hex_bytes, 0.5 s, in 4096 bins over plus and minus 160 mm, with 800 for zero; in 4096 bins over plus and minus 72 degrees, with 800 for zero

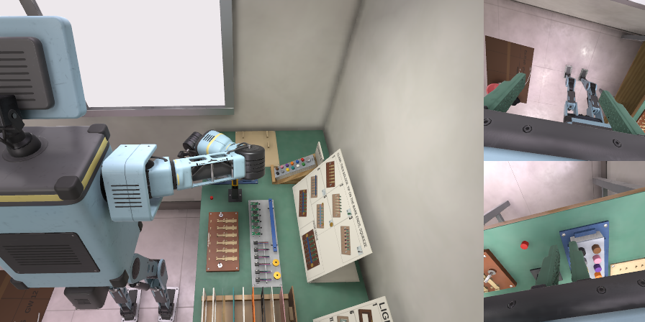R -144 1078 808, 17 98 1, -3 -1 100, 16. L -802 671 900, 0 100 0, 100 0 2, 110. Base. Camera 1146, 0 77 64, 100 0 0

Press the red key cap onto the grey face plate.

7F64748E280477E7FFDB6800800800800800800000800800800
